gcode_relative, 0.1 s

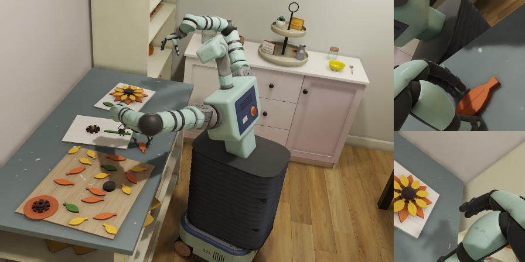R 516 -111 299, 0 0 -100, 100 0 0, 81, tips 13 -10 103, 18 89 104, 3 90 105. L 361 341 18, -2 -2 -100, 74 67 -3, 39, tips 13 -14 104, 18 -65 105, 3 -65 105. Base. Camera -541 1630 1173, 36 -75 -56, -86 -49 10

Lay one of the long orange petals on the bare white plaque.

T2 G91 G1 X0.0 Y0.2 Z-2.2 A0.0 B0.0 C0.0 S38.9
